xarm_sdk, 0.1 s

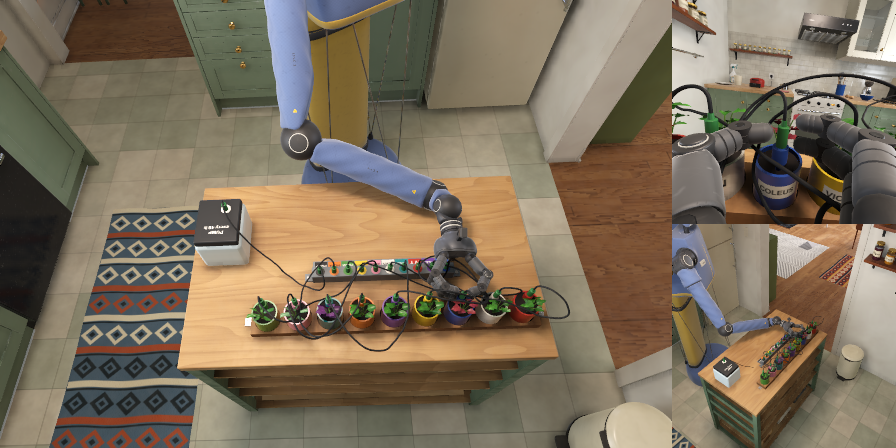R 998 -296 1006, 86 -50 2, -50 -86 5, 24, tips 0 -24 158, 15 23 160, -15 23 160. Base. Camera 1198 -736 2071, -45 23 -87, 52 85 -4
arm.set_servo_cartesian([997.9, -295.6, 1006.0, 66.5, -86.8, 83.3])
arm.set_gripper_position(136)
arm.move_thumb(0.0, -24.1, 158.4)
arm.move_index(15.2, 22.8, 159.8)
arm.move_middle(-15.2, 22.7, 159.8)
base.move(0.0, 0.0, 0.0)

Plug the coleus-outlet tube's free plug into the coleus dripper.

arm.set_servo_cartesian([997.4, -295.3, 1005.9, 62.9, -86.8, 87.1])
arm.set_gripper_position(144)
arm.move_thumb(0.0, -24.1, 158.2)
arm.move_index(15.2, 21.8, 159.8)
arm.move_middle(-15.2, 26.4, 159.5)
